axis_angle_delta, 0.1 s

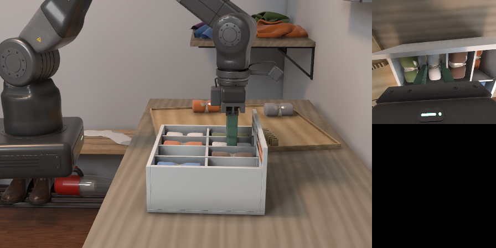R 531 -269 91, 0 0 -100, -13 -99 0, 36. Base. Camera 363 -1267 419, 7 96 -28, 100 -7 0

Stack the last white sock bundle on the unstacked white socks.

position: 0.0 0.1 0.0; gripper: 4.3
base: 0.0 0.0 0.0
